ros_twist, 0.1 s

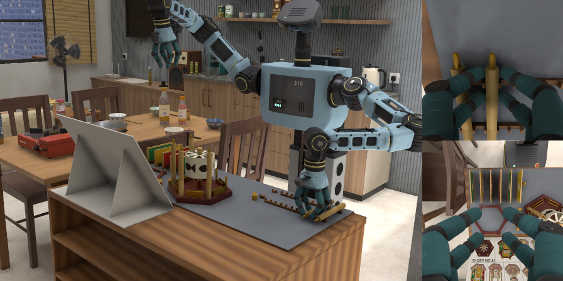R 405 -355 419, -17 0 -98, 0 100 0, 24, tips 19 -20 131, 19 20 131, -19 20 131, -19 -20 131. L 410 288 29, 0 0 -100, -1 -100 0, 16, tips 19 16 132, 19 -17 131, -19 -17 131, -19 17 131. Base. Camera 1582 962 590, -71 -66 -25, -68 73 2

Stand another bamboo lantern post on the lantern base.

right_twist: {linear: {x: 0.000, y: 0.000, z: 0.000}, angular: {x: 0.00, y: 0.00, z: 0.00}}
right_gripper: {position: 0.024}
right_thumb: {thumb_x: 0.000, thumb_y: 0.000, thumb_z: 0.000}
right_index: {index_x: 0.000, index_y: 0.000, index_z: 0.000}
right_middle: {middle_x: 0.000, middle_y: 0.000, middle_z: 0.000}
right_ring: {ring_x: 0.000, ring_y: 0.000, ring_z: 0.000}
left_twist: {linear: {x: 0.000, y: 0.000, z: 0.000}, angular: {x: 0.00, y: 0.00, z: 0.00}}
left_gripper: {position: 0.006}
left_thumb: {thumb_x: 0.000, thumb_y: -0.016, thumb_z: 0.000}
left_index: {index_x: 0.000, index_y: 0.015, index_z: 0.001}
left_middle: {middle_x: 0.000, middle_y: 0.035, middle_z: 0.000}
left_ring: {ring_x: 0.000, ring_y: -0.036, ring_z: 0.000}
cmd_vel: {linear: {x: 0.000, y: 0.000}, angular: {z: 0.00}}
